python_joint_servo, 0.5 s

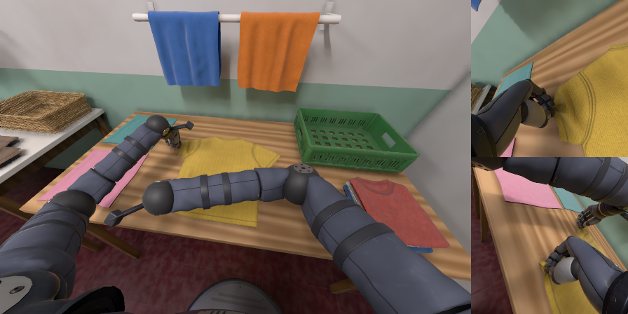R joints 73 -17 -93 91 37 -80 73, 360 271 14, 2 2 -100, 78 62 3, 0, tips 13 46 121, 16 58 125, 4 54 124, -12 54 122, -27 55 109. L joints 47 44 -38 87 31 -76 45, 651 357 14, 4 2 -100, -94 -34 -5, 0, tips 15 -43 121, 19 -59 125, 4 -57 124, -12 -56 122, -28 -57 109. Torso joints 569. Base. Head 8 45. Camera 129 10 503, 70 10 -70, 14 -99 0
right.servo_j([1.276, -0.301, -1.625, 1.595, 0.652, -1.392, 1.275])
right.gripper.move(0.000)
right.move_thumb(0.013, 0.046, 0.121)
right.move_index(0.016, 0.058, 0.125)
right.move_middle(0.004, 0.054, 0.124)
right.move_ring(-0.012, 0.054, 0.122)
right.move_little(-0.027, 0.055, 0.109)
left.servo_j([0.818, 0.771, -0.663, 1.525, 0.543, -1.331, 0.777])
left.gripper.move(0.000)
left.move_thumb(0.015, -0.043, 0.121)
left.move_index(0.019, -0.059, 0.125)
left.move_middle(0.004, -0.057, 0.124)
left.move_ring(-0.012, -0.056, 0.122)
left.move_little(-0.028, -0.057, 0.109)
torso.move(0.569)
base.move(0.000, 0.000, 0.000)
head.move(0.138, 0.784)

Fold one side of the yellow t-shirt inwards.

right.servo_j([1.274, -0.304, -1.628, 1.588, 0.655, -1.391, 1.273])
right.move_thumb(0.020, 0.074, 0.104)
right.move_index(0.020, 0.036, 0.115)
right.move_middle(0.005, 0.046, 0.120)
right.move_ring(-0.012, 0.052, 0.122)
right.move_little(-0.027, 0.054, 0.109)
left.servo_j([0.815, 0.770, -0.666, 1.515, 0.544, -1.328, 0.775])
left.move_thumb(0.020, -0.074, 0.103)
left.move_index(0.020, -0.038, 0.116)
left.move_middle(0.004, -0.047, 0.120)
left.move_ring(-0.012, -0.052, 0.122)
left.move_little(-0.027, -0.054, 0.109)
